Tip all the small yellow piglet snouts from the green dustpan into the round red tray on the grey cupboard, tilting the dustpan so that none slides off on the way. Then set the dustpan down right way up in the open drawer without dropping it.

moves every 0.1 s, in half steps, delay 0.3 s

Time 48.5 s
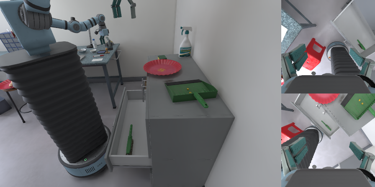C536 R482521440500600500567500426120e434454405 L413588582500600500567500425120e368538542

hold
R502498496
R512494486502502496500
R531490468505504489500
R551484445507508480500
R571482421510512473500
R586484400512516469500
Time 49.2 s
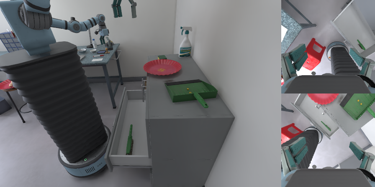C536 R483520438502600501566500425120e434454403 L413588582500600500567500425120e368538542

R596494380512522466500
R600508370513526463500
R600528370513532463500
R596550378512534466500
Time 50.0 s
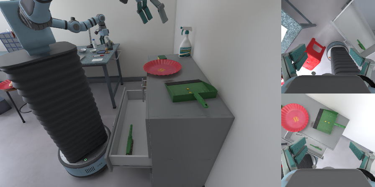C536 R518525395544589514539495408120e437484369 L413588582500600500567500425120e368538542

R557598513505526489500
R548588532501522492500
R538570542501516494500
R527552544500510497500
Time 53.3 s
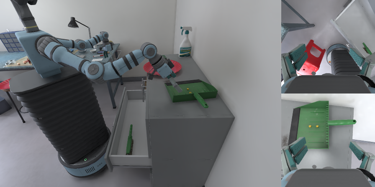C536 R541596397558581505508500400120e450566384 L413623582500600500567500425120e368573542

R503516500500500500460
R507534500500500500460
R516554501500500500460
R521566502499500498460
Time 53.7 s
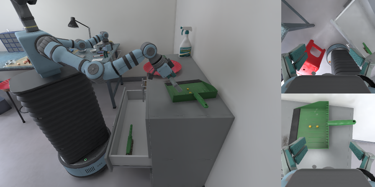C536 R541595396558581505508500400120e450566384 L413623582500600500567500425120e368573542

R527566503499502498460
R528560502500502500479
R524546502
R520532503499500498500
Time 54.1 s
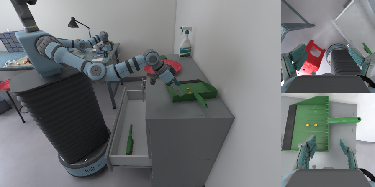C536 R544605397558581505508500400063e451569388 L413623582500600500567500425120e368573542

R511516502
hold
hold
R500500500500500500460
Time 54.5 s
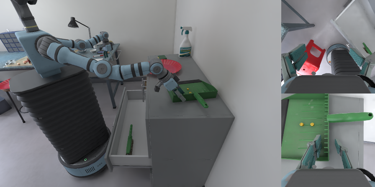C536 R549615397558581505508501400042e455569398 L413623582500600500567500425120e368573542

R500500500500500500460
R498500501500500500460
R498500501500500500467
hold
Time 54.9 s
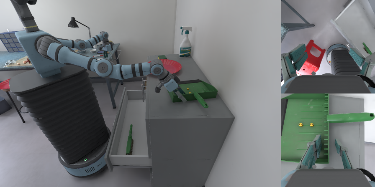C536 R549616397559581505508500400041e455568399 L413623582500600500567500425120e368573542

hold
R500500500500502500500
R496500501500506500500
R489498505500510500500
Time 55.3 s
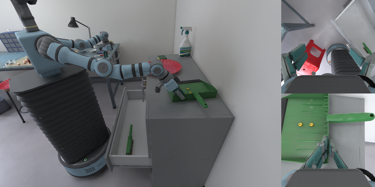C536 R549616397558581505508500400002e455569399 L413623582500600500567500425120e368573542

R484498512500516500500
R479498518502522499500
R474498522502526499500
R472498523500530500500
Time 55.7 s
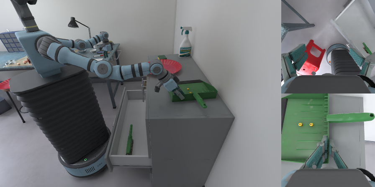C536 R548616398559581502504500400002e454571398 L413623582500600500567500425120e368573542

R473498524500532500500
R476498525500532500500
R477498527500532500500
R477498527500532500500
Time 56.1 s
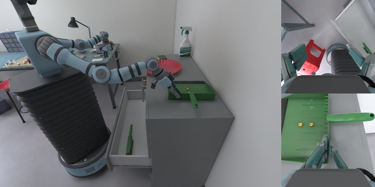C536 R543616401558581491485500401002e451577396 L413623582500600500567500425120e368573542

R479498525500532500500
R482498526501532502500
R483498527501532502500
R482498526500532500500
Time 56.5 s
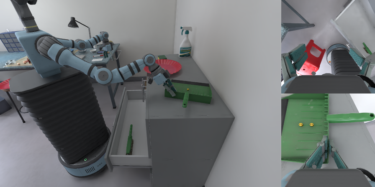C536 R539616406555581477462500408002e451581402 L413623582500600500567500425120e368573542

R484498526500532500500
R486498525501532502500
R487500527501532502500
R489500525501532502500
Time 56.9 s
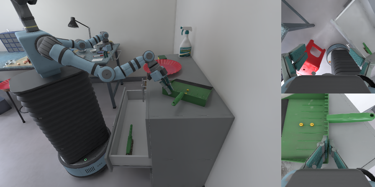C536 R535616412548581465441500419002e452582412 L413623582500600500567500425120e368573542

R491498524501528502500
R491500519501522502500
R495500514501516502500
R497500510503512500536
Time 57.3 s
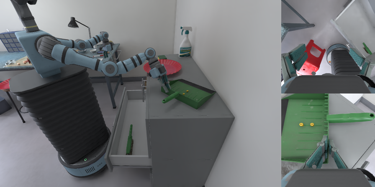C536 R532616417538580455423500436002e454578424 L413623582500600500567500425120e368573542

hold
hold
R500500500500500500500
hold
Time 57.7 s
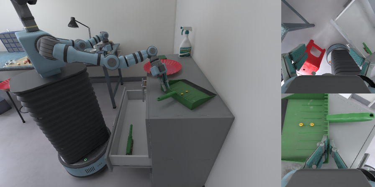C536 R531616420531581450415500447007e456572431 L413623582500600500567500425120e368573542

hold
R498496501500498500500
R496486505500494500500
R493472510501490502500
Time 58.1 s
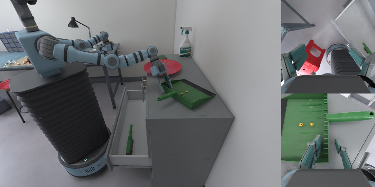C536 R531616420531581450415500448042e456571431 L413623582500600500567500425120e368573542

R488456514501482502500
R485448511500476503500
R488446504500468503500
R492452493499462506500
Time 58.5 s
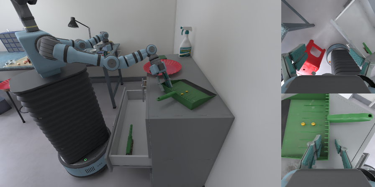C536 R531613421533581452417500444042e455574430 L413623582500600500567500425120e368573542

R497464482501460504500
R500472476501460504500
R502478472501460504500
R502482469501460504500
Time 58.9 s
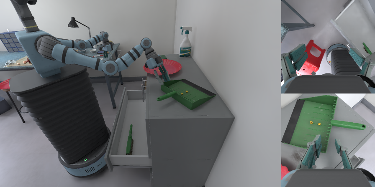C536 R528603422541582460431499428042e454579423 L413623582500600500567500425120e368573542

R502486469501460504500
R503492470501462504500
R502496472501460504500
R502496472501460504500
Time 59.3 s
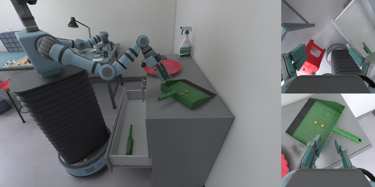C536 R528598417549583473454498411042e453579409 L413623582500600500567500425120e368573542

R502498472501460504500
R502500472502460503500
R502502472502460503500
R502502472502460503500
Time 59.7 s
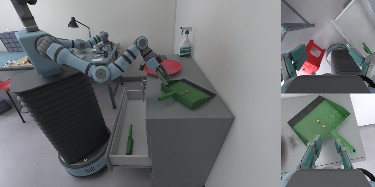C536 R529597411552584487481497402042e451575393 L413623582500600500567500425120e368573542

R503504473501460504500
R501504474500460503500
R501506474501460502500
R500506473502462503500
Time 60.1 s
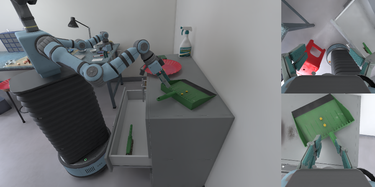C536 R529598406551586503509498400042e448568381 L413623582500600500567500425120e368573542

R500506476501466504500
R499506481500472503500
R499506488498478501500
R501502492498486501500
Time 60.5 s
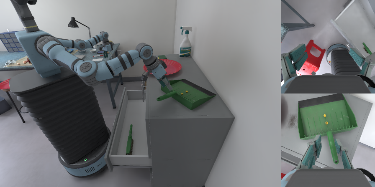C536 R530599400547587518537499407042e446562375 L413623582500600500567500425120e368573542

hold
R499500498500498500500
hold
hold
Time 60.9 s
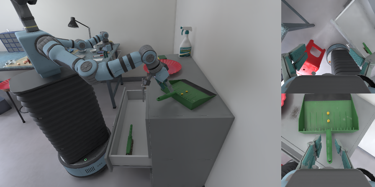C536 R530600397542587525552500415042e447562377 L413623582500600500567500425120e368573542

R502514499
R503530500
R507548502
R512558503
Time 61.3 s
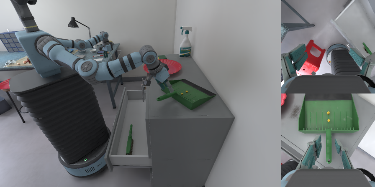C536 R530600397541587526553500415042e447561377 L413623582500600500567500425120e368573542

R516560505
R519554509499500498500
R520538510
R519522513497500500500
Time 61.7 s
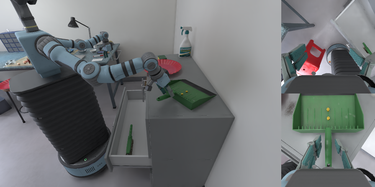C536 R531609397541587526553501415042e448566380 L413623582500600500567500425120e368573542

R513508511
hold
R502498499
R502498499500500500460
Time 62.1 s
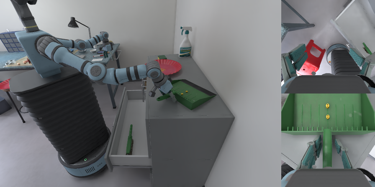C536 R535618399541587526553500415042e451569388 L413623582500600500567500425120e368573542

R500500500500500500460
R500500500500500500460
hold
hold
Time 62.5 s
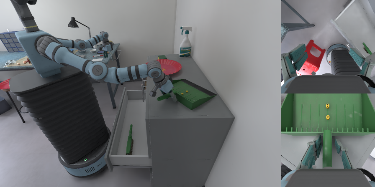C536 R536618400541588525553500415040e452569390 L413623582500600500567500425120e368573542

hold
R500498500502500499500
R500496500504500495500
R500492500507500490500
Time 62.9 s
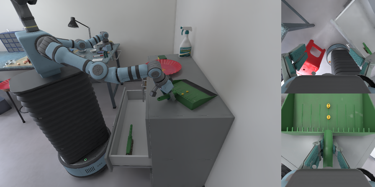C536 R536618400541588525553500415020e452569390 L413623582500600500567500425120e368573542

R500486500510500483500
R498482501511500482500
R498482501511498485500
R498484501509498489500
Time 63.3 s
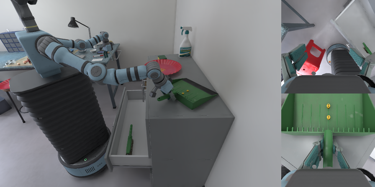C536 R536617400545585528553500415020e451570387 L413623582500600500567500425120e368573542

hold
hold
hold
hold
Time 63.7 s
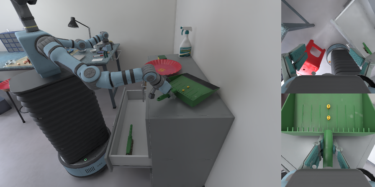C536 R536615400553578533554500416020e446569379 L413623582500600500567500425120e368573542

R500494500 L498496501
R500488500e496488495 L498490501e500490500
R500476500e496476495 L498478501e500478500
R500464500e498464497 L500466500e500466500
R500454500e498458497 L497458500e500460500
